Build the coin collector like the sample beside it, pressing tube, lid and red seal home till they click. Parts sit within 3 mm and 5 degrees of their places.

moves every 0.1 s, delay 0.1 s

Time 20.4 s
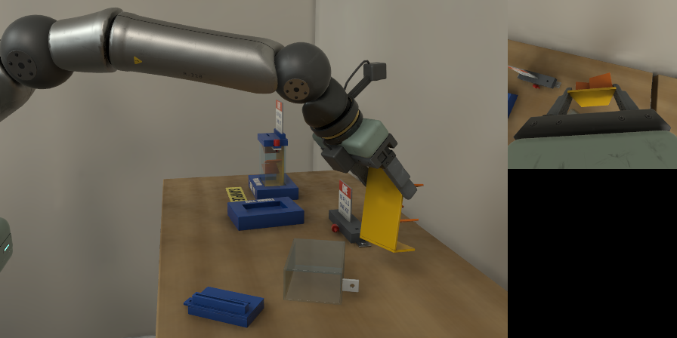C514 R545553442554576535558497419076e424501435

R465493558500469505500
R465496557502468503500
R465498557503469502500
R464501557505469501500
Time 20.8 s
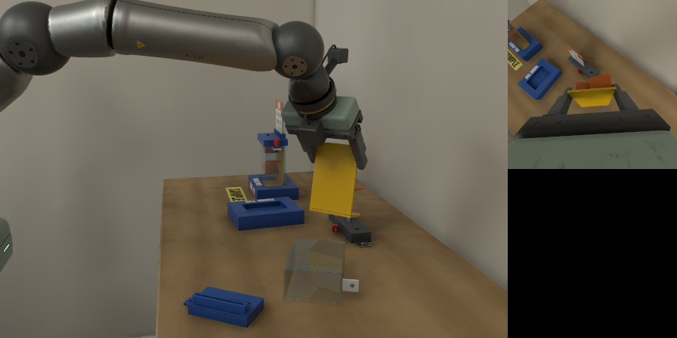C514 R530550468528579555589501454076e423499437

R464504558506469501500
R465507556508470500500
R466510555509471499500
R469514548510475499500
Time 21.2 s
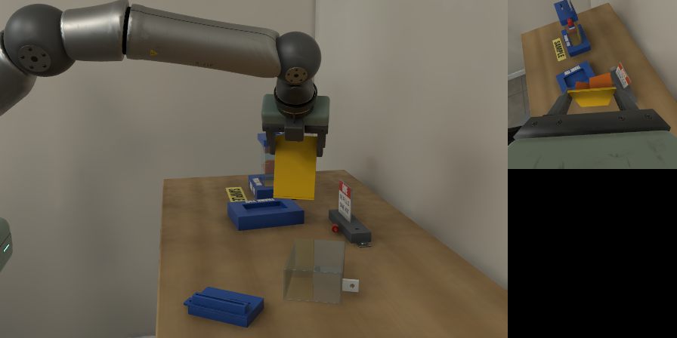C514 R514552493499573569600503499076e426501440

R474518540509479499500
R484517525506487499500
R492514513503494500500
R497509504501498500500
